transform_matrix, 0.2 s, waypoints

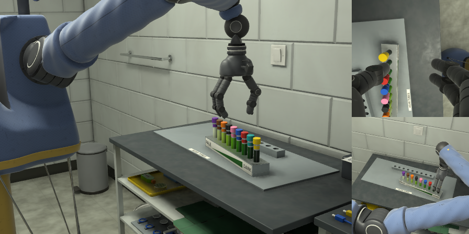R 569 -508 241, 0 0 -100, -97 23 0, 75, tips 0 -49 177, 15 48 178, -15 48 178. Camera -297 -1522 523, 52 83 -22, 84 -54 -3
matrix: -0.227 -0.974 -0.003 0.569 -0.974 0.227 -0.002 -0.508 0.003 0.002 -1.000 0.241; gripper: 0.075; thumb: 0.000 -0.049 0.177; index: 0.015 0.048 0.178; middle: -0.015 0.048 0.178

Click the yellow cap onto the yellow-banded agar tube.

done
